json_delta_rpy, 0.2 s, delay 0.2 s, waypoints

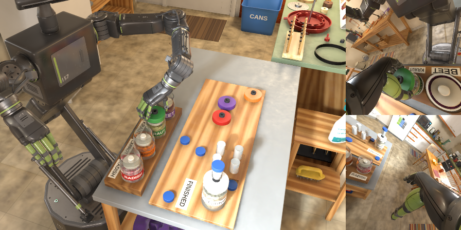R 359 -352 281, 0 0 -100, 100 0 0, 96, tips 15 -12 123, 21 106 124, 4 106 125, -13 107 122, -28 104 102. L 420 79 131, 1 -1 -100, 63 78 0, 72, tips 15 -4 124, 20 -90 125, 4 -93 125, -13 -89 121, -27 -85 110. Base. Camera 1018 -668 991, -42 61 -68, 83 56 0

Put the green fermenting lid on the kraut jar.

{"right": {"position": {"x": -0.8, "y": 0.3, "z": 0.0}, "rotation": {"roll": 0.0, "pitch": -0.1, "yaw": 0.0}}, "left": {"position": {"x": 6.3, "y": 3.6, "z": -1.3}, "rotation": {"roll": 0.1, "pitch": 0.3, "yaw": -37.9}, "grip": 0.59, "thumb": {"thumb_x": -1.0, "thumb_y": -10.0, "thumb_z": 0.1}, "index": {"index_x": -0.2, "index_y": 3.8, "index_z": 0.1}, "middle": {"middle_x": 0.5, "middle_y": 4.6, "middle_z": 0.0}, "ring": {"ring_x": 1.0, "ring_y": 2.2, "ring_z": 0.0}, "little": {"little_x": -1.1, "little_y": -2.2, "little_z": -1.2}}, "base": {"forward": -0.1, "left": 0.0, "turn_left": 0.0}}
